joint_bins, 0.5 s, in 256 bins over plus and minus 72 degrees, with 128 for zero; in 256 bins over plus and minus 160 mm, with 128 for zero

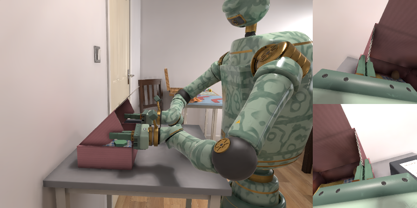R joints 58 26 -90 106 -10 -102 131, 567 -84 119, 100 -4 1, -4 -100 -6, 2. L joints 48 40 -78 112 -20 -88 125, 569 172 118, 100 6 1, 6 -100 6, 2. Torso joints 285. Base. Camera 397 860 369, 4 -98 -20, -100 -5 2

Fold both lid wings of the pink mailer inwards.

125 128 129 131 127 125 128 38 128 128 128 128 128 128 128 0 128 128 128 128
